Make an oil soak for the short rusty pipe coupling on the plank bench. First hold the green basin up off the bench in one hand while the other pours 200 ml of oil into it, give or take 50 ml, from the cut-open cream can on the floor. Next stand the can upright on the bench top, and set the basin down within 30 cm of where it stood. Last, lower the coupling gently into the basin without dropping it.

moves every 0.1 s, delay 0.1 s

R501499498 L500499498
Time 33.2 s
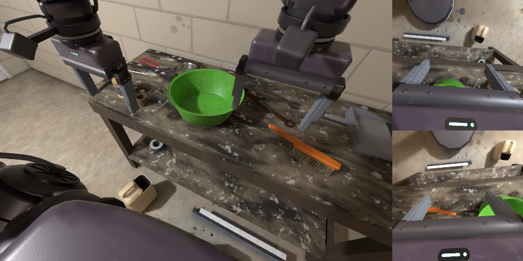C550 R535558307500600500411500546110e579492246 L456565325500600500411500546110e406498267 E528550

L499504500
R500500498 L497510502
L492520505501501500500
L488530509501501499500
L485538512500501499500
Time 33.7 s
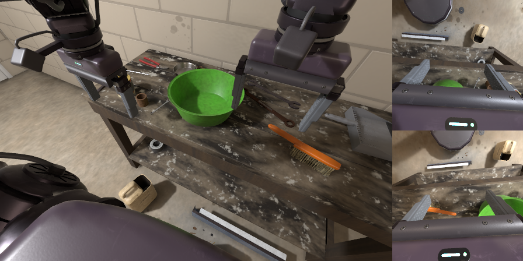C550 R535558307500600500411500546110e579492246 L453574328501600500412500547110e402502270 E528550

L483543514501502499500
L483545514
L483545514501502500500e493513516
L483545514501502500500e495512516
L484545515501501499460e495514518
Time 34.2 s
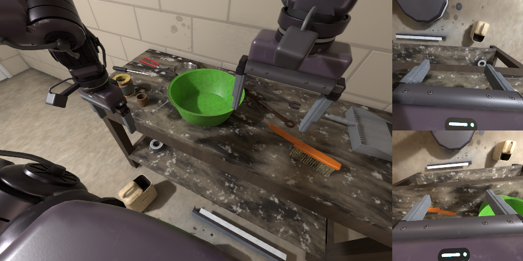C551 R535558307500600500411500546110e579492246 L443602337503600501413502550110e396511279 E528550

L484545516501501499460
L483544516502501500460
L484544518502501500460
L487544520501501500460
L487545520501501501461
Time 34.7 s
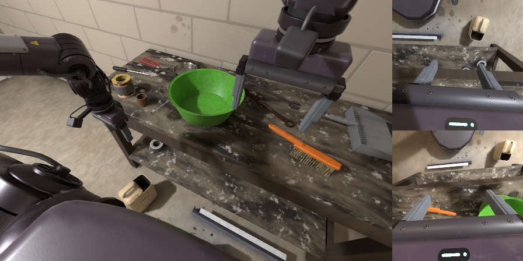C551 R535558307500600500411500546110e579492246 L435625347504600502414502552064e394521291 E528550

L486545519501501501500
L484545516501502502500e499531522
L482544514501504502500
L481543514500504501500
L481542516500504501500
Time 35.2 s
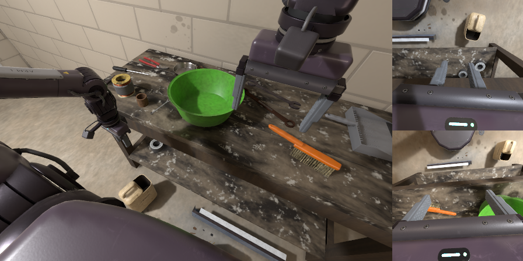C551 R535558307500600500411500546110e579492245 L425653358501600501418500557040e392541302 E528550

L480539516500503502500
L481535515500502501500e498576492
L483532513500502501500
L488528515500502501500
L491524513500502500500
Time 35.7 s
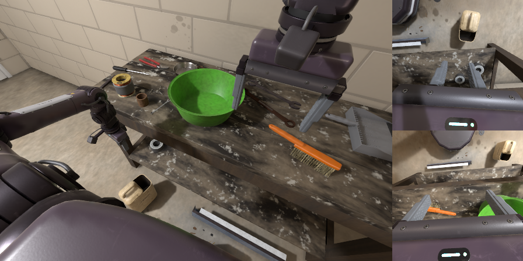C551 R535558307500600500411500546110e580492245 L416671366500600500420500560040e394574301 E528550

L494516511
L495509507
L497503502500500501500
hold
hold
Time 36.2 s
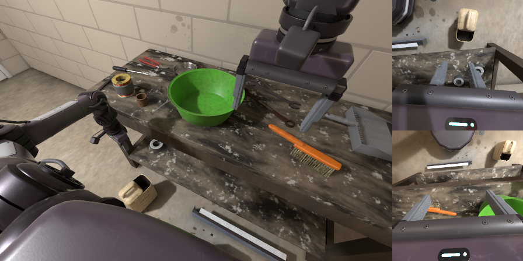C551 R535558307500600500411500546110e579492245 L414676369500600500421500561040e397580302 E528550

L501499498
L501499499
hold
L500499499
R501503498 L500502498
R501506498e498508502 L500505498e501508500
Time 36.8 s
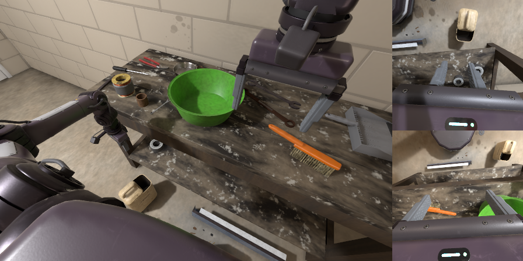C551 R535559307500600500411500546110e580492245 L414677369500600500421500561040e397581303 E528550

R501509498e497512502 L501509498e500512500
R500512498e497514502 L501511498e501515501
R500515499e497516502 L500514499e501518501
R500519498e497519502 L500518499e501521501
R500521498e498521502 L500520499e502523501
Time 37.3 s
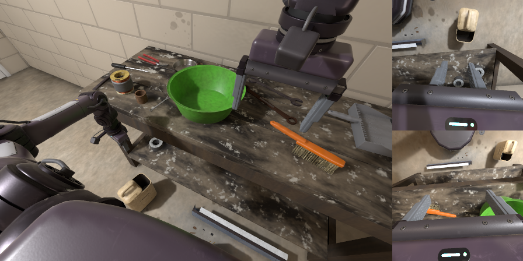C551 R535559307500600500411500546110e579492245 L414677369500600500421500561040e397580303 E528550

R501523498e500522503 L500522499e502524501
R501524498e501523503 L501524498e503525501
R501523498e500522503 L501522498e502524501
R500521499e499522503 L500520499e502523501
R500520498e498521502 L499518499e501522501
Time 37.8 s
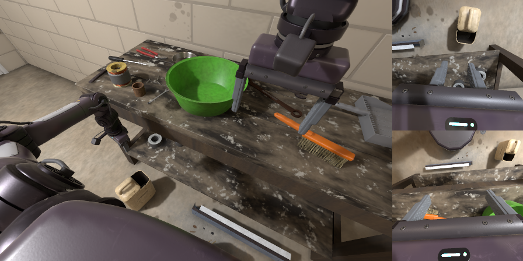C551 R535560307500600500411500546110e580494246 L414678369500600500421500561040e398583303 E528550

R500521498e499522503 L500520498e501523500
R501519498e497520501 L500518498e501522500
R501519499e497519501 L501518499e501522501
R500520499e499521503 L500519499e502522501
R500520498e499521502 L500519499e501521501
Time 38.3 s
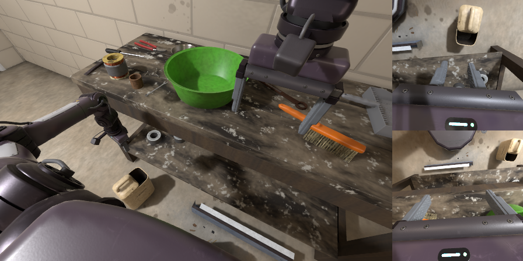C551 R535560307500600500411500546110e580493246 L414678369500600500421500561040e398582303 E528550

R501520498e498521502 L500519499e501522501
R501519498e497520501 L500518499e501522500
R500520498e498521502 L501520498e501522500
R500520498e498520502 L501519498e501522501
R501519499e497520501 L500518499e501522501
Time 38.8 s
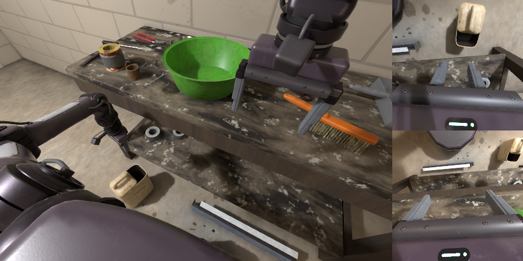C551 R535560307500600500411500546110e580493246 L414678369500600500421500561040e398581303 E528550

R501520499e498521502 L500519499e501523501
R500520498e498521502 L500520499e501522501
R500521498e499521503 L500520499e502522501
R500520499e499521502 L500519499e501522500
R501519499e498520501 L501518499e501522500
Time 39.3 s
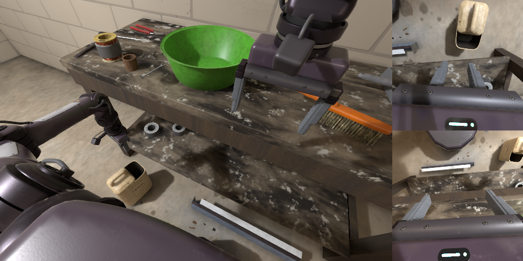C551 R535560307500600500411500546110e580494246 L414678369500600500421500561040e398583303 E528550

R501520498e499521502 L500519499e501522500
R500520498e498520501 L500519499e501522500
R500520499e498520501 L500520498e501522501
R500519499e498520501 L500518499e501521500
R500519498e499520502 L500518499e501522501
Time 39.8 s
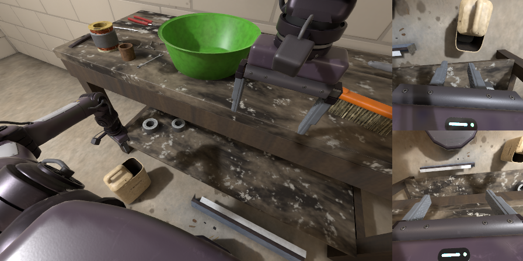C551 R535560307500600500411500546110e580493246 L414678369500600500421500561040e398581303 E528550

R501520498e499521502 L500519499e501522501
R501520499e498521501 L501520499e501522501
R501521499e499522502 L500520499e501523500
R500520498e498520501 L500519499e501522500
R500519498e498520501 L500519499e501522501
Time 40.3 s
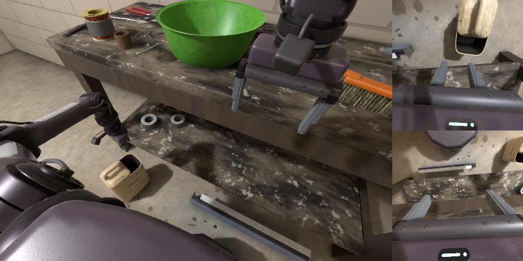C551 R535560307500600500411500546110e580493246 L414678369500600500421500561040e398581303 E528550

R500519499e498520501 L500518499e501522501
R500519499e498520501 L501518499e501521500
R501519499e498520501 L501519499e501521500
R501520499e499521501 L500519499e501522500
R500520499e499521502 L500519499e501522500
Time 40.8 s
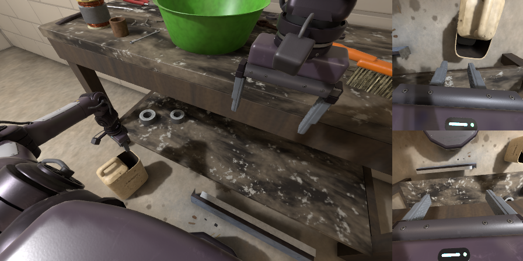C551 R535560307500600500411500546110e580494246 L414678369500600500421500561040e397582303 E528550

R500518498e498520501 L500518499e501521500
R500516498e496518500 L500515499e500519500
R500513499e495516499 L500511499e499516500
R500509499e497512500 L500508499e500512500
R501506498e499507501 L500506499e501508501
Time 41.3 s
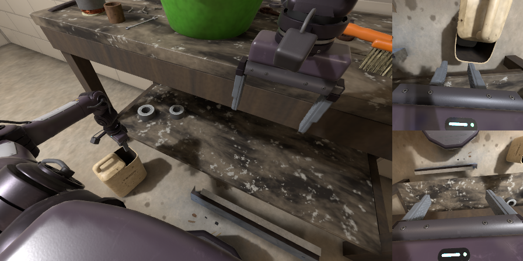C551 R535558307500600500411500546110e579493246 L414676369500600500421500561040e397581303 E528550

Le502505501
hold
hold
R500501499
hold
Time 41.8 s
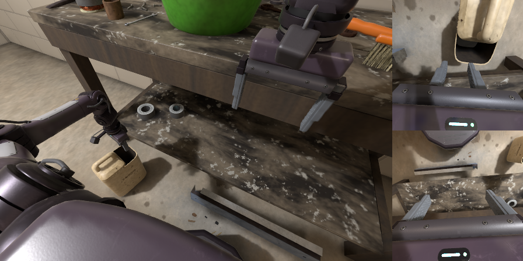C551 R535558307500600500411500546110e579492246 L414676369500600500421500561040e397580303 E528550

hold
R500503499e499504502 L501502499e501505500
R501509499e499510501 L501509499e501511500
R501515499e499517501 L500515499e501518501
R500517498e498518501 L500516500e501519501
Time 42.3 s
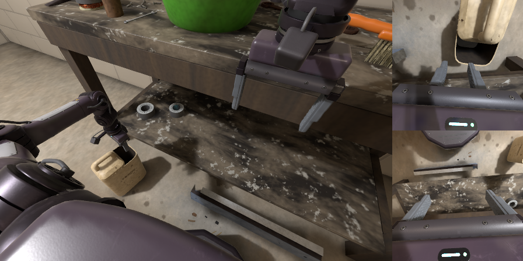C551 R535559307500600500411500546110e579491246 L414677369500600500421500561040e397580303 E528550

R500513498e498514501 L500512500e501515500
hold
hold
L500499499
hold
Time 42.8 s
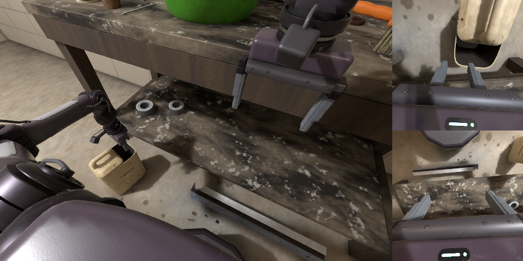C551 R535558307500600500411500546110e579492246 L414676370500600500421500561040e397581303 E528550

hold
L500504498
R500500499 L500510497
L501518496
L501525495501501500500
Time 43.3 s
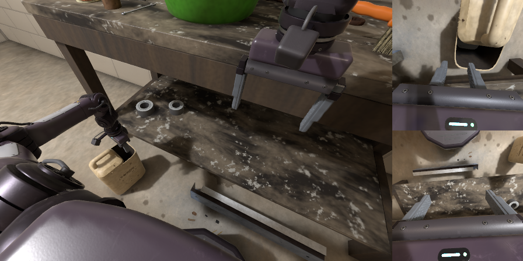C551 R535558307500600500411500546110e579492246 L414681369500600500421500561040e398583303 E528550

L501532495
L500536495
L501538497
L500538499
L500534500
